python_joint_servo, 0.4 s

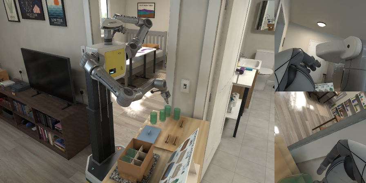R joints 62 12 -77 100 57 -51 -30, 483 237 148, 35 17 -92, -51 86 -3, 6, tips 16 35 134, 17 67 135, 7 47 80, -11 43 71. L joints 54 120 74 139 -43 71 -53, 52 94 679, 36 -80 -48, -88 -11 -47, 104, tips 9 10 133, 25 -112 135, 6 -113 135, -11 -113 131. Torso joints 921. Camera 1196 -1059 904, -57 71 -41, 78 63 0
right.servo_j([1.084, 0.212, -1.342, 1.750, 1.004, -0.886, -0.522])
right.gripper.move(0.006)
right.move_thumb(0.016, 0.035, 0.134)
right.move_index(0.017, 0.067, 0.135)
right.move_middle(0.007, 0.047, 0.080)
right.move_ring(-0.011, 0.043, 0.071)
left.servo_j([0.937, 2.098, 1.290, 2.419, -0.756, 1.243, -0.918])
left.gripper.move(0.104)
left.move_thumb(0.009, 0.010, 0.133)
left.move_index(0.025, -0.112, 0.135)
left.move_middle(0.006, -0.113, 0.135)
left.move_ring(-0.011, -0.113, 0.131)
torso.move(0.921)

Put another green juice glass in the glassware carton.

right.servo_j([1.091, 0.182, -1.348, 1.710, 1.033, -0.864, -0.562])
right.move_thumb(0.016, 0.034, 0.134)
right.move_middle(0.007, 0.047, 0.079)
right.move_ring(-0.011, 0.044, 0.071)
left.servo_j([0.936, 2.099, 1.290, 2.420, -0.756, 1.241, -0.917])
